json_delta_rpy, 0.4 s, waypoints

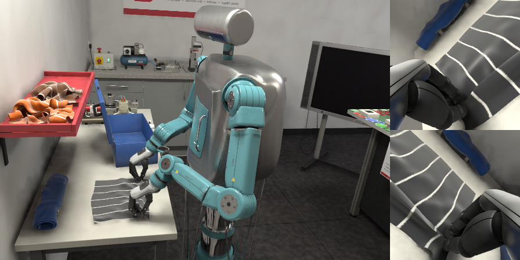R 333 -131 22, -1 0 -100, 100 0 -1, 0, tips 13 37 125, 20 50 125, 5 50 126. L 339 118 22, -1 0 -100, -100 2 1, 0, tips 16 -41 122, 21 -54 125, 4 -52 123. Base. Camera 405 1156 768, -21 -90 -37, -98 20 6

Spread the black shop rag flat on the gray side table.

{"right": {"position": {"x": -31.8, "y": 0.9, "z": -3.6}, "rotation": {"roll": 0.2, "pitch": -1.0, "yaw": 0.0}, "thumb": {"thumb_x": 4.4, "thumb_y": 22.5, "thumb_z": -8.6}, "index": {"index_x": -0.7, "index_y": -15.6, "index_z": -6.7}, "middle": {"middle_x": 0.1, "middle_y": -7.4, "middle_z": -3.9}}, "left": {"position": {"x": -32.6, "y": 0.8, "z": -3.8}, "rotation": {"roll": 0.2, "pitch": -1.0, "yaw": 0.0}, "thumb": {"thumb_x": 1.6, "thumb_y": -12.8, "thumb_z": -5.0}, "index": {"index_x": -1.3, "index_y": 10.3, "index_z": -4.6}, "middle": {"middle_x": 0.1, "middle_y": 1.6, "middle_z": -0.8}}}
